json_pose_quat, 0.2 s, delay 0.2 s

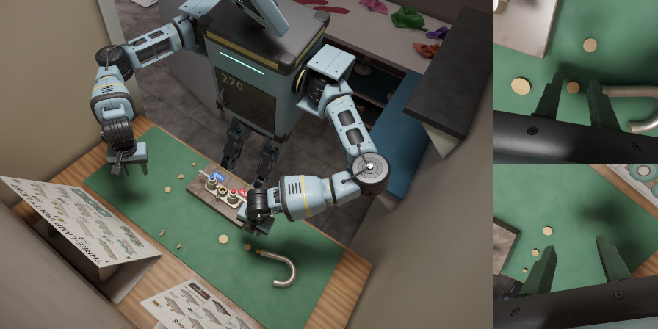R 527 -130 198, 0 0 -100, 71 -70 0, 50. L 417 284 89, -5 -1 -100, -11 99 -1, 31. Base. Camera 812 447 1058, -51 -28 -81, -57 82 7
{"right": {"position": [0.527, -0.130, 0.198], "rotation": [0.002, -0.923, -0.385, 0.000], "gripper": 0.050}, "left": {"position": [0.417, 0.284, 0.089], "rotation": [0.023, 0.053, -0.998, 0.004], "gripper": 0.031}, "base": [0.000, 0.000, 0.000]}

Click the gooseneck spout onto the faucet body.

{"right": {"position": [0.526, -0.130, 0.199]}, "left": {"position": [0.416, 0.314, 0.084], "rotation": [0.138, 0.310, -0.940, 0.048]}}
